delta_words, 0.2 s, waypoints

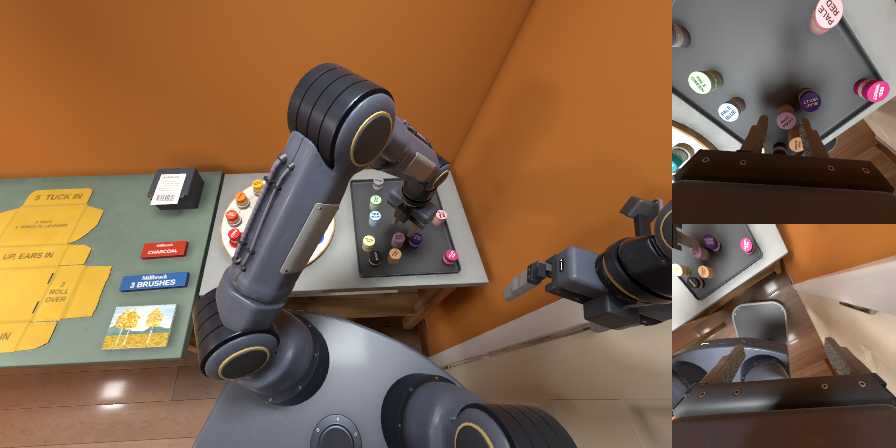R 320 416 113, 0 100 0, 93 0 -38, 110. L 180 642 392, 0 100 0, 69 0 -72, 44. Base. Head 22 58. Camera 729, 0 85 53, 100 0 0

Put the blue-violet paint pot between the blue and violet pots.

R right 0 tipaway 0 L right 34 down 8 near 10 cw 2 B500500500 E500500
